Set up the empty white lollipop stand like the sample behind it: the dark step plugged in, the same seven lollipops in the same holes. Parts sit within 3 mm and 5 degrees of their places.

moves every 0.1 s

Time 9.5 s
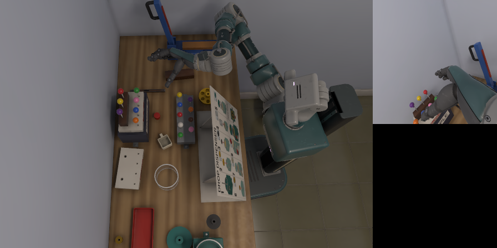C570 R477724380422547458448489585096t515488623i521606624m504606625r487607622l472604602e546739451

R501499499
hold
Ri501500500r500489501l500498501
Ri502500500m501500500r500458494l502476507
Rm502500500r502437467l506446496
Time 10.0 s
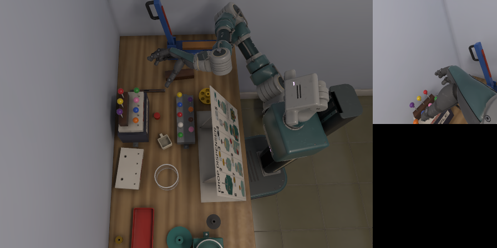C570 R477724380422547458448489585096t515488623i523605624m505606625r487574619l473587608e546739451

R502500499m502500500r503451448l507440468
Ri501500500l505464455
Rl501491466
Rl500501485
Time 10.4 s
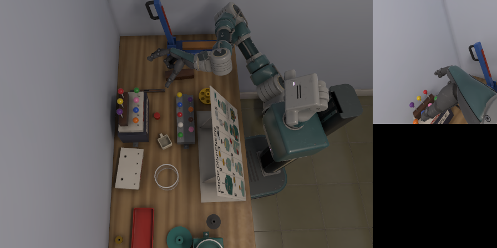C570 R477724380422547458448489585096t515488623i524605624m506606625r490539571l479538564e546739451

Rr500501495
R501498499l500500497
R501495499e501498501
R502491499e502493501
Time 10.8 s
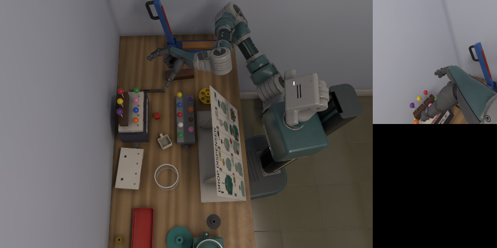C570 R477724380422547458448489585096t515488623i524605624m506606625r490540566l478539560e546739451

R502487499e502489502
R502484499e501486502
R501481499e501483502
R501478499e502480501
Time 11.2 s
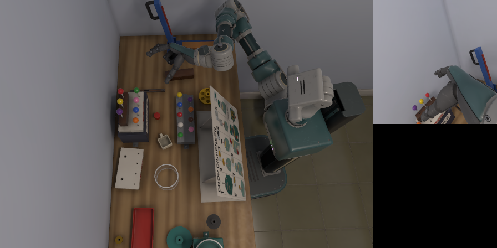C570 R477716380422547458448489585096t515488623i524605624m506606625r490540566l478539559e546733451

R501474499e501479500
R502473499e500479500
R502474498e501478501
R502477498e501479501
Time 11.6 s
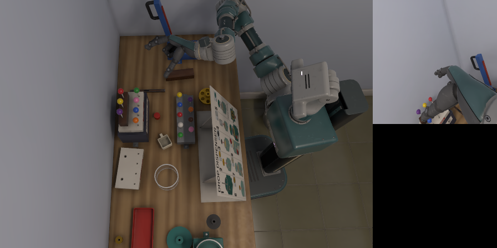C570 R477707380422547458448489585096t515488623i524605624m506606625r490540566l478539559e546723450

R501478499e502480502
R501478499e502481502
R501479499e501482502
R502478499e501481501
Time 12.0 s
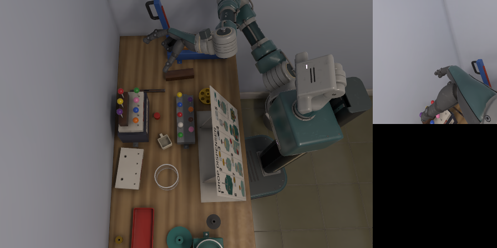C570 R477697380422547458448489585096t515488623i524605624m506606625r490540566l478539559e546714450

R502479499e501481502
R502478499e502479502
R501476499e502478502
R501477499e502478502
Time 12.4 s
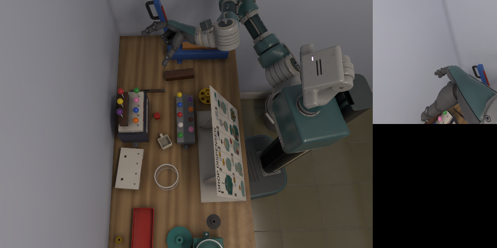C570 R477688380422547458448489585096t515488623i524605624m506606625r490540566l478539559e546705450

R502477498e501479501
R502478498e501480501
R502478499e502481501
R502478499e502482502
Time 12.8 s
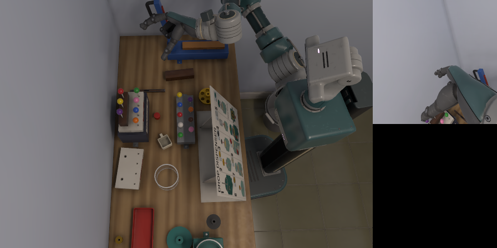C570 R477679380422547458448489585096t515488623i524605624m506606625r490540566l478539559e546696450

R502478499e501482502
R501479499e501481502
R501478499e502479502
R502477499e502479502
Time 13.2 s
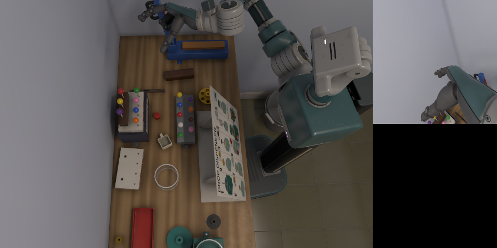C570 R477670380422547458448489585096t515488623i524605624m506606625r490540566l478539559e546687450

R502476498e502479502
R502478498e502481502
R501480499e502482502
R502478499e501481502
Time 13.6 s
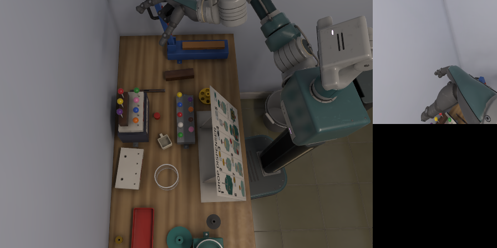C570 R477661380422547458448489585096t515488623i524605624m506606625r490540566l478539559e546678450

R502476499e501479502
R502475498e502478501
R502479498e502482502
R502481499e502484502
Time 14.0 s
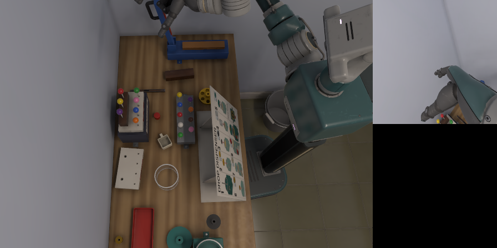C570 R477652380422547458448489585096t515488623i524605624m506606625r490540566l478539559e546669450

R501481499e502484502
R501482499e502485502
R502483499e501485502
R502483499e502483503
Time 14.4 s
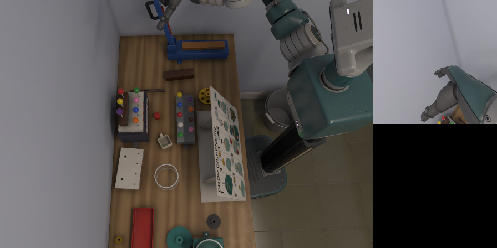C570 R477645380422547458448489585096t515488623i524605624m506606625r490540566l478539559e546662450

R502483499e503482503
R502486498e503486503
R502490499e502492502
R502494499e502497502
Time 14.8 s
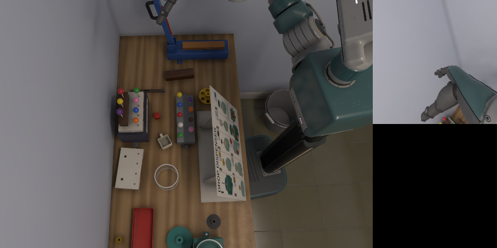C570 R477640380422547458448489585096t515488623i524605624m506606625r490540566l478539559e546655451

hold
hold
hold
R500500499
R498503499502500499500
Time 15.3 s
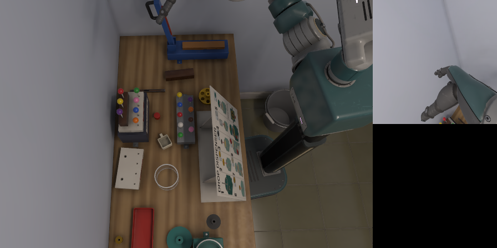C570 R477640380422547458448489585096t515488623i524605624m506606625r490540566l478539559e546655451

R494507500503500497500
R490511501505500496500e495507499
R486517502506501494500e491511498
R482522503508501492500e488513496
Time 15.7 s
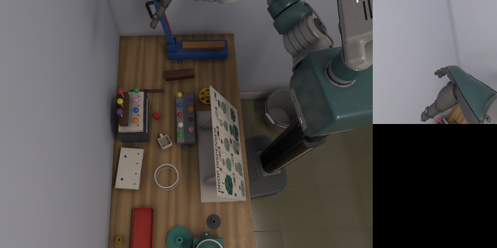C570 R472647381426556463447487584096t515488623i524605624m506606625r490540566l478539559e544657450

R480527504510501491500e488514496
R478532505511500490500e488516495
R478539507511500488500e489519496
R477545509512500486500e488522495
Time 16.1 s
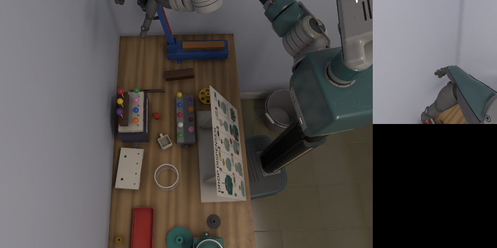C570 R462662385436572472445482582096t515488623i524605624m506606625r490540566l478539559e538663447

R478550510513500485500e487525494
R480555511514499483500e488527494
R483560513514499482500e489529493
R487563515514499482500e491531495
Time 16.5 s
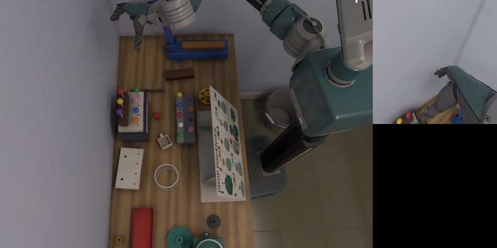C570 R455686391457589488439481577096t515488623i524605624m506606625r490540566l478539559e533674444

R491566516513498481500e495533495
R495566517513498481500e497532496
R500566518513498481500e498533494
R504565518512498481500e501532496
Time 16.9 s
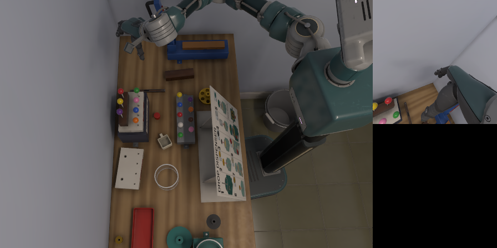C570 R453711398479598502433484573096t515488623i524605624m506606625r490540566l478539559e531687442

R508562518510498481500e503531496
R512557518509498482500e504529496
R514551517509498484500e506525498
R514544515508498486500e506521498
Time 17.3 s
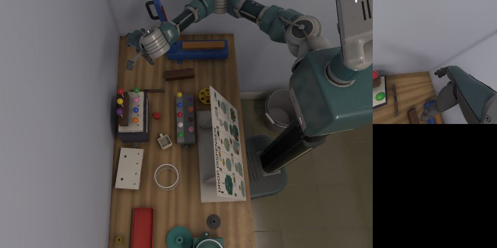C570 R459738407507598517427494569096t515488623i524605624m506606625r490540566l478539559e533699441

R514537512506498488500e505518498
R512529510504499490500e505514499
R510521507503499493500e504511499
R507512504502499495500e503507499
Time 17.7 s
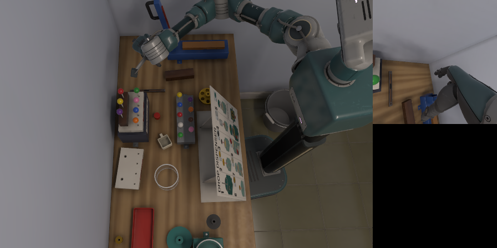C570 R463749412520595522426500567096t515488623i524605624m506606625r490540566l478539559e535705440

R504505501
hold
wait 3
R502498499
R503498498
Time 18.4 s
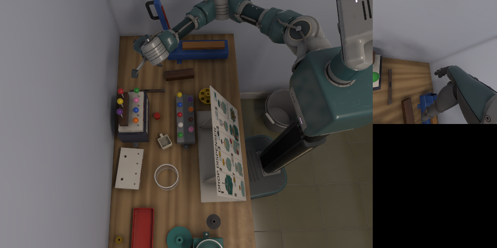C570 R464750412521595523426500567096t515488623i524605624m506606625r490540566l478539559e535706440

hold
R502499499
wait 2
R500496503496501503500t500504501i500493501m500496500
R498497507492502505500t500509501i500488501m500491500
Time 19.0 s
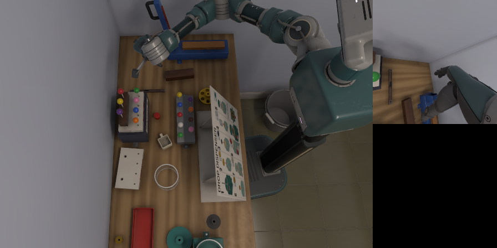C570 R464750412521595522426501567096t515488623i524605624m506606625r490540566l478539559e536706441

R499512513489504507500t500511501i500488500m500488500
R502532516487506507500t500506500i500496500m500490500
R507546518489509505500t500505500i500498500m500495500
R512551516492512502500t500505500i500497500
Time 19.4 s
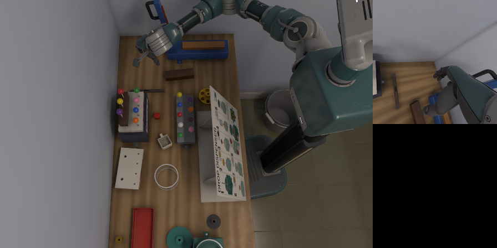C570 R463757417513599505430505571079t515499624i524593625m506593625r490540566l478539559e544707446

R518552512496514499500t500516501i500491501m500494500r500501498l501501498
R523549510499516497500t500501500i500501500m500499500r500501500l501500500
R526544507502517495500i500503500r500500501e502514494
R527539505504518494500l500500501
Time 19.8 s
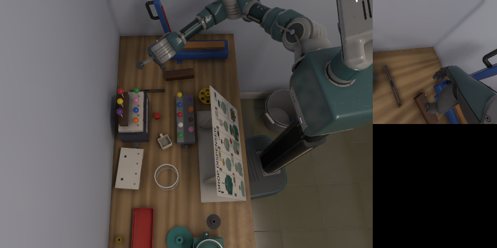C570 R472781422517599498449511586070t515505625i524590626m506591625r490541566l479539559e547713446

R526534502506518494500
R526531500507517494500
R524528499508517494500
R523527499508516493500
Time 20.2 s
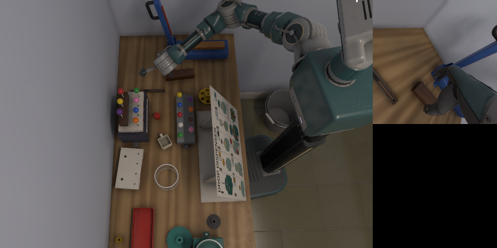C570 R483794423525597501473506596074t515502624i524591626m506591625r490540566l479539559e546721440

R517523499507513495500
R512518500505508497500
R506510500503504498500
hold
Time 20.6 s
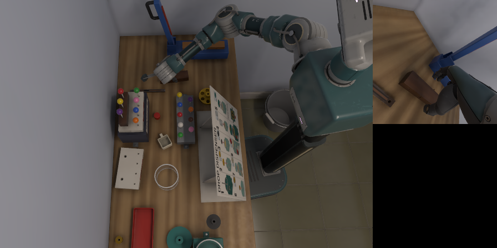C570 R488802423531595505487500599074t515502624i524591626m506591625r490540566l479539559e545726435

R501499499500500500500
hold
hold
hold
